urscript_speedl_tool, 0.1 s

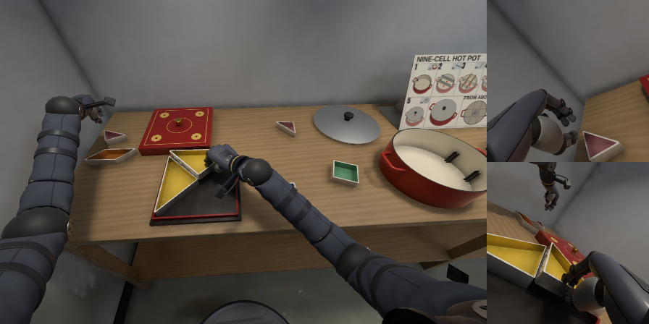R -107 501 432, -36 87 34, -60 -49 63, 0, tips 15 39 124, 24 53 126, 6 55 125, -10 43 56, -22 42 51. L -534 425 606, -19 91 36, 43 41 -81, 13, tips 15 -33 124, 24 -61 126, 7 -61 126, -10 -40 66, -22 -39 60. Base. Camera 559, 0 74 67, 100 0 0

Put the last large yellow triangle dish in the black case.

speedl(in_tool([0.003, -0.024, 0.041, 0.00, 0.00, 0.00]), a=5) # right
rq_move(255) # right
set_thumb([0.000, 0.000, 0.000]) # right
set_index([0.000, 0.000, 0.000]) # right
set_middle([0.000, 0.000, 0.000]) # right
set_ring([0.000, 0.000, 0.000]) # right
set_little([0.000, 0.000, 0.000]) # right
speedl(in_tool([0.000, 0.000, 0.000, 0.00, 0.00, 0.00]), a=5) # left
rq_move(220) # left
set_thumb([0.000, 0.000, 0.000]) # left
set_index([0.000, 0.000, 0.000]) # left
set_middle([0.000, 0.000, 0.000]) # left
set_ring([0.000, 0.000, 0.000]) # left
set_little([0.000, 0.000, 0.000]) # left
set_base([0.000, 0.000, 0.00])
